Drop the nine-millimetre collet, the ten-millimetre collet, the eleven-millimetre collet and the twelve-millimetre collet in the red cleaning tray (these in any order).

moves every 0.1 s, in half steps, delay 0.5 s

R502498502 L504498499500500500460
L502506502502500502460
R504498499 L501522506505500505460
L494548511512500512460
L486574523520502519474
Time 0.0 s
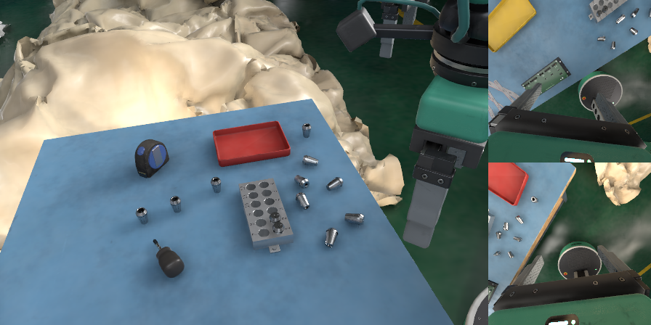C539 R568584444501600500556500583110e641564489 L540568320500600501556500583110e596516244

L470588536525502524500
L456590548525502528500
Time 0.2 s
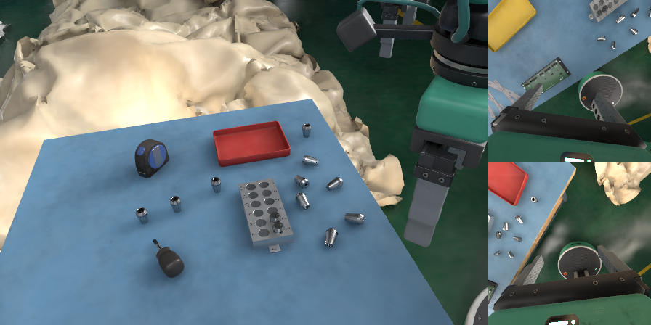C539 R568584444501600500556500583110e641564489 L540568319500600501556500583095e596516244

L443582557525502528500
L432572563527504528500
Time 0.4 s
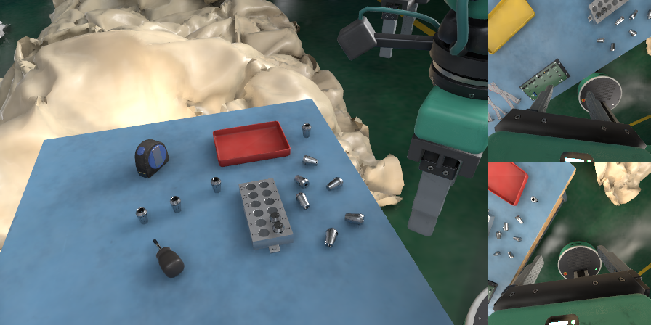C539 R569584444501600500556500583110e641564489 L540571320497600503556499583056e596518243

L422562566525502524500
L419552569520500521500
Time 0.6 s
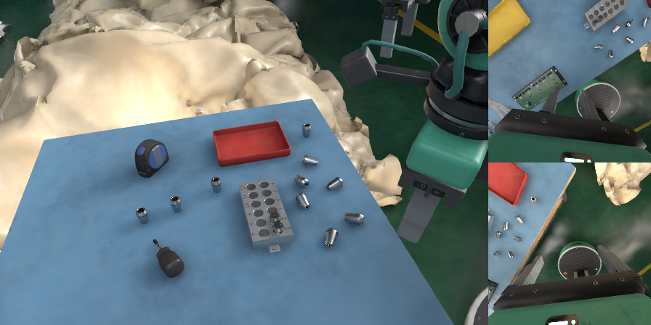C539 R569584444501600500556500583110e641565489 L537580323490599512557496582040e596525240

L416544567511500514500
R502498502 L418538563501498508500e436678586
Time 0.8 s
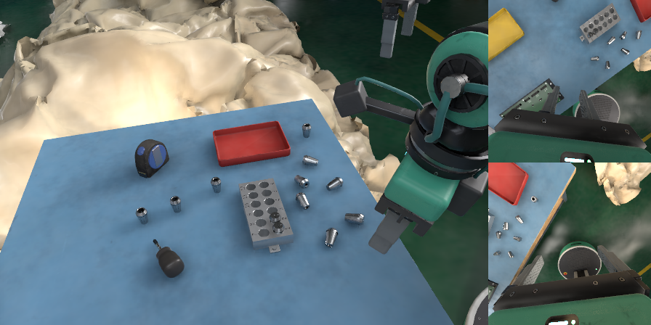C539 R569584444501600500556500583110e641564489 L532589329481596521558494581040e594530239

L418532563496496503500
L416526565494496501500
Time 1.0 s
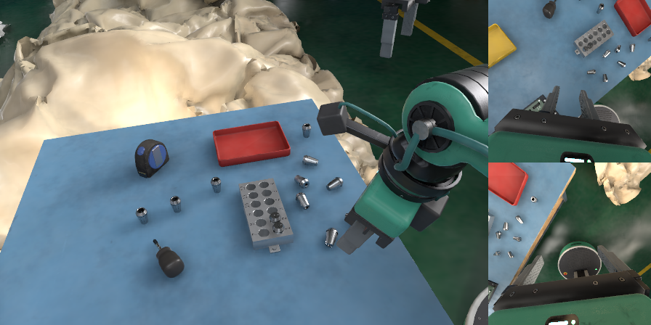C539 R569584444501600500556500583110e641565489 L524597335473591530560492580040e591538240

L414526568494498501500
R504498499 L412522568494498501500
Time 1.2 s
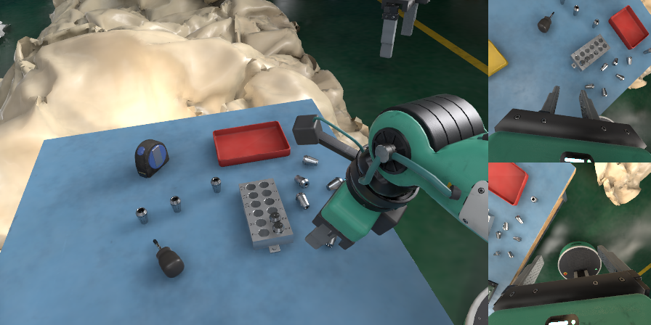C539 R569584444501600500556500583110e641565489 L516602343467587536561490579040e585554243

L410520568492496501500
L410516567492496501500
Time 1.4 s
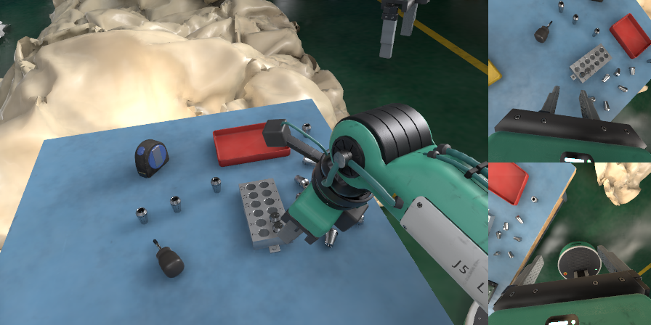C539 R568584444501600500556499583110e641564489 L507606349466587536560491579040e579574251

L408514567494496501500
L408510567494496499500
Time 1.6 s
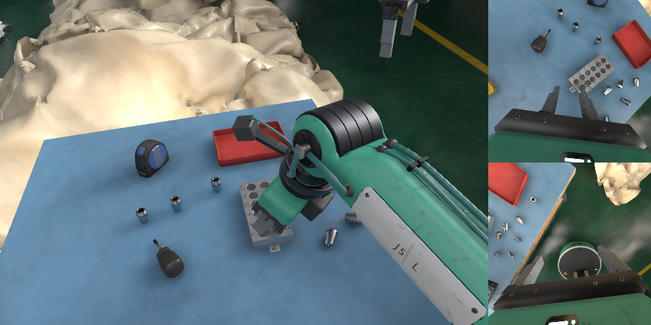C539 R569584444501600500556500583110e641564489 L498609356466588534560493580040e572584263

L414508564494498499500
L425506556494498501500
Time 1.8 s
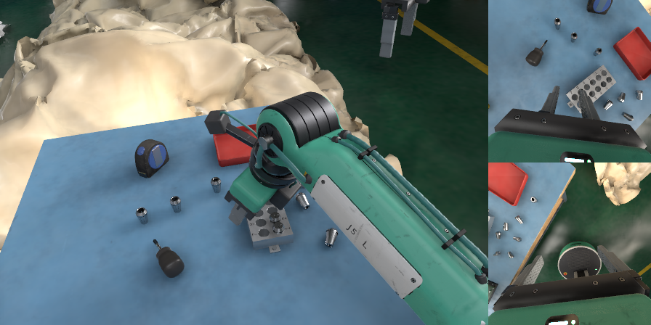C539 R569584444501600500556500583110e641564489 L489612364466588532559494580040e566590275

L440504541
L460500527498498500500
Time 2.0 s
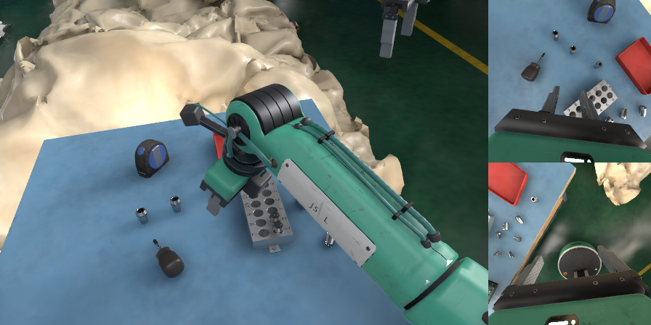C539 R569584444501600500556500583110e641564489 L479613371465589529558496581040e561592287

L480500514498498500500
hold
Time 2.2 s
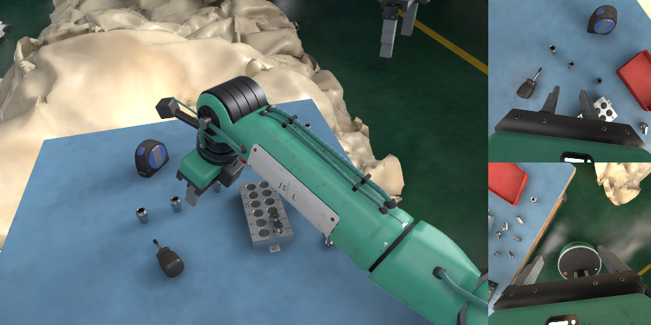C539 R569584444501600500556500583110e641564489 L469615378466590527558497582040e557591300

L500498498
hold
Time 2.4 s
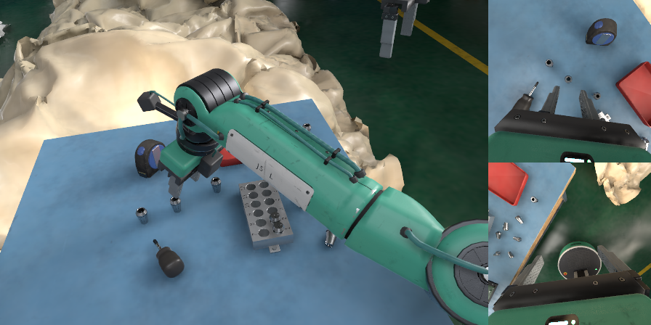C539 R568585444501600500556500583110e641564489 L462616384466590525557499582040e553588312

hold
hold
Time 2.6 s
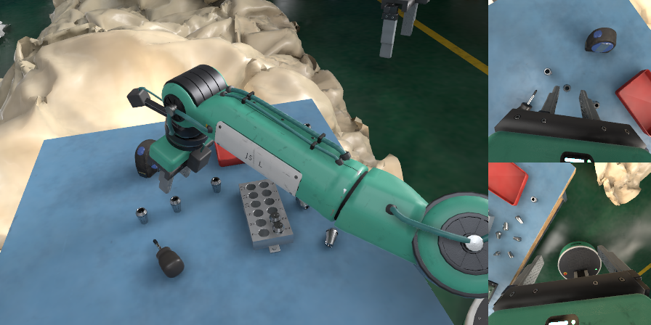C539 R569585444501600500556500583110e641564489 L458616387466591525557499582040e552585319

hold
L506494501
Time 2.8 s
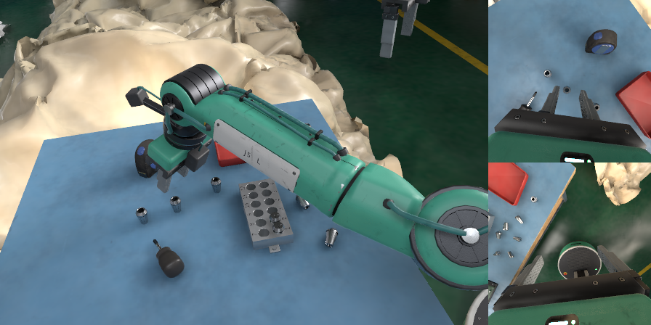C539 R569584444501600500556500583110e641564489 L457616387465591524557500582040e552585321

L508494501
hold
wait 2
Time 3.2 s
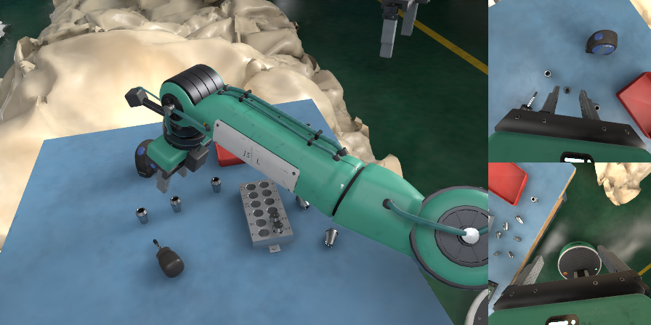C539 R569584444501600500556500583110e641564489 L457616387465591524557500582040e552585321

L500508500
L498522500
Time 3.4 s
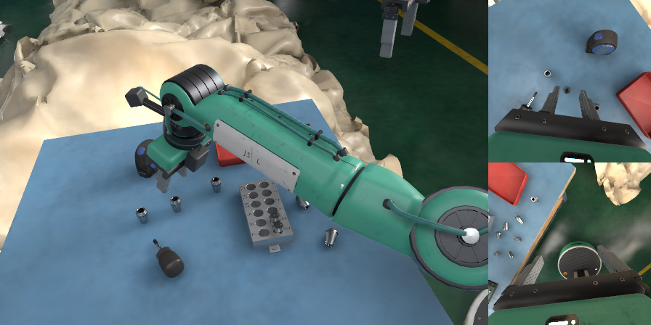C539 R569584444501600500556500583110e641564489 L457616387465591524557500582040e552585321

L498542500
L498552502
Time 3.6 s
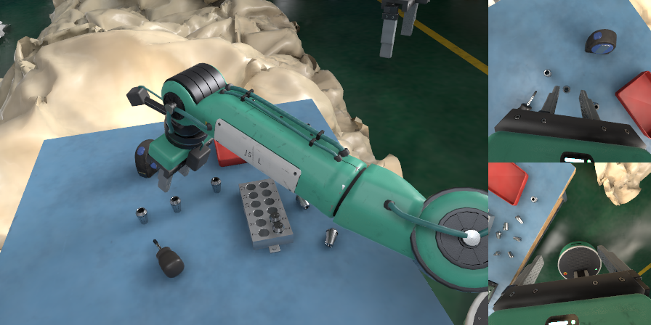C539 R569584444501600500556500583110e641564489 L458616387465591524557500582040e552585320

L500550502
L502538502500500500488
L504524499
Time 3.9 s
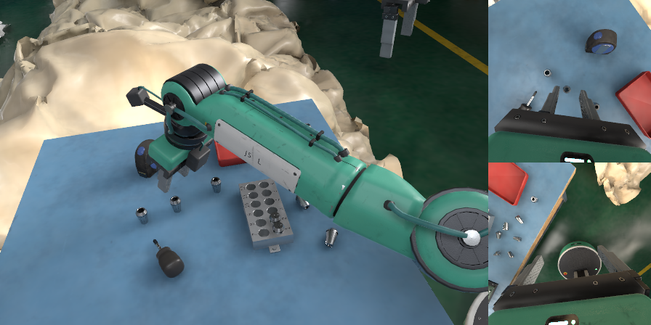C539 R569584444501600500556500583110e641564489 L458616387465591524557500582040e552585320

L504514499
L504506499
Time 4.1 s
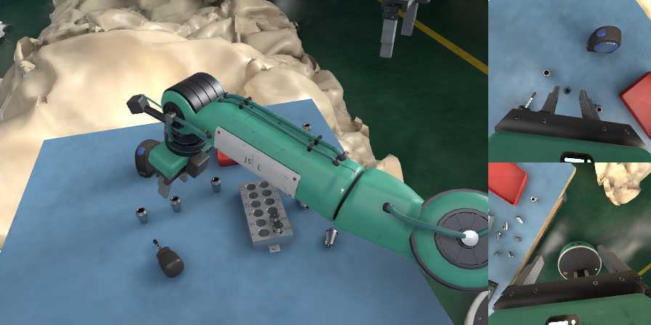C539 R569584444501600500556500583110e641564489 L457621387465591524557500582040e552586321

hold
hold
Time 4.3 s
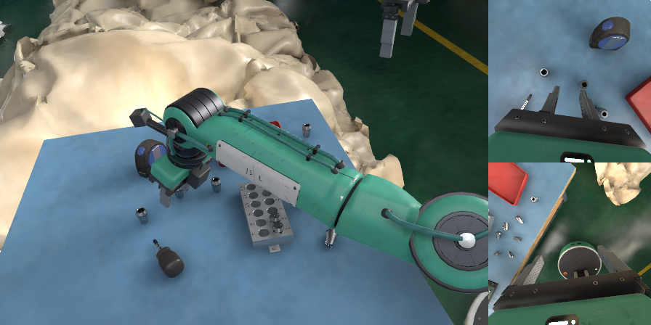C539 R569584444501600500556500583110e641564489 L456627387465591524557500582040e553588322

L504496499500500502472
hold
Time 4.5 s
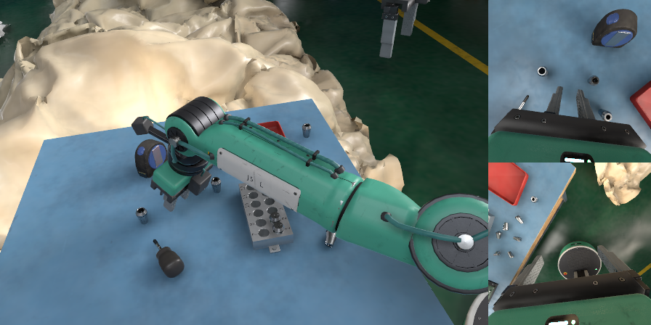C539 R569584444501600500556500583110e641564489 L456630387466591524557500582028e553589323

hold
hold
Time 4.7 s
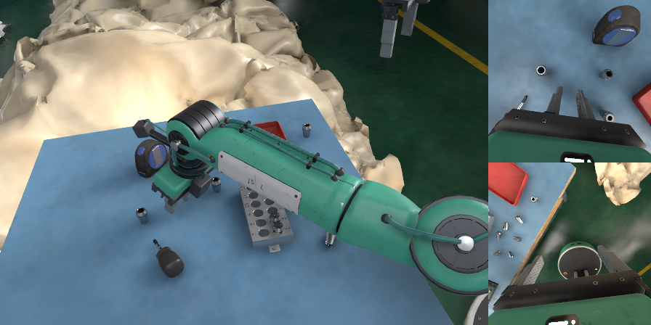C539 R569584444501600500556500583110e641564489 L457631387466591524557500582028e554590323

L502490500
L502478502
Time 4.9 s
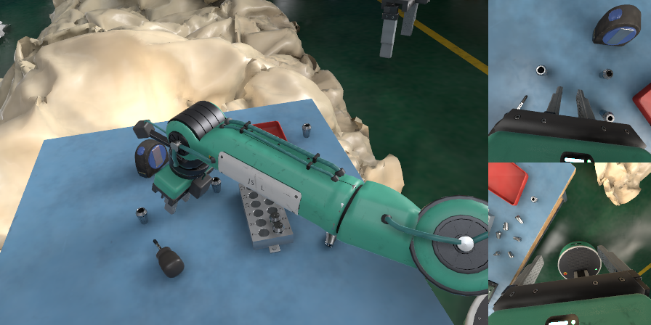C539 R569584444501600500556500583110e641564489 L457631387466591524557500582028e554590323

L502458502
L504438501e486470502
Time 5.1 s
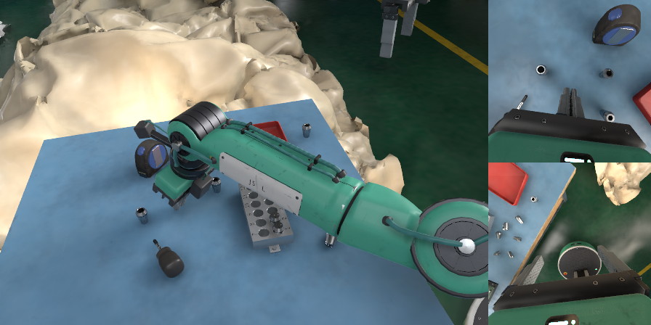C539 R569584444501600500556500583110e641564489 L457631387465590524557500582000e554590322

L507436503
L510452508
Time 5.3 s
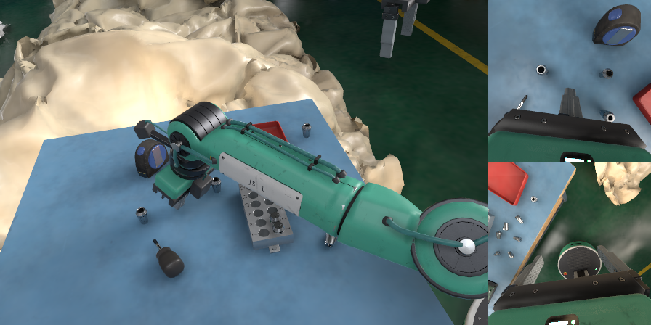C539 R569584444501600500556500583110e641564489 L457631387465590524557500582000e554590322

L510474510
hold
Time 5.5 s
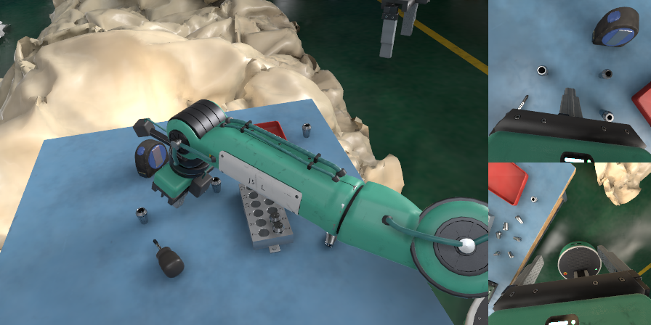C539 R569584444501600500556500583110e641564489 L457629387465590524557500582000e553590322

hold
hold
